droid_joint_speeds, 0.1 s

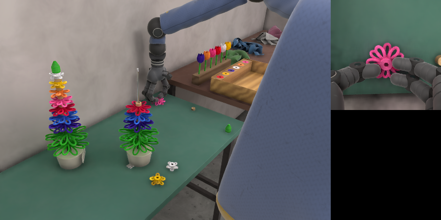R joints 100 28 -125 80 -62 14 46, 890 -236 16, -1 0 -100, -13 99 0, 17, tips 0 -20 159, 15 20 160, -15 19 161. Torso joints 591. Camera -119 553 674, 67 -56 -49, -63 -78 3

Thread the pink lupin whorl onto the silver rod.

[0.00, 0.00, 0.00, 0.00, 0.00, 0.00, 0.00, 0.90, 0.000, 0.018, -0.005, 0.000, -0.030, -0.006, 0.000, -0.011, -0.008, 0.000]
